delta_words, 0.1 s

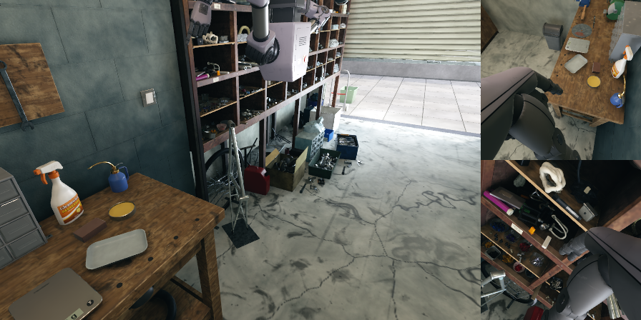R 121 58 1793, 0 100 0, -88 0 48, 96, tips 15 -12 123, 26 105 124, 5 106 125, -16 106 122, -40 102 103. L -210 31 1183, -42 85 31, -5 -37 93, 72, tips 15 12 123, 26 -105 125, 5 -44 74, -11 -40 66, -27 -37 60. Base. Camera 709, -1 47 88, 100 3 0

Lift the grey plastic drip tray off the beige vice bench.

R right 0 L right 0 close 1t500500500i500501500m500500500r500500500l500500500 B503526542
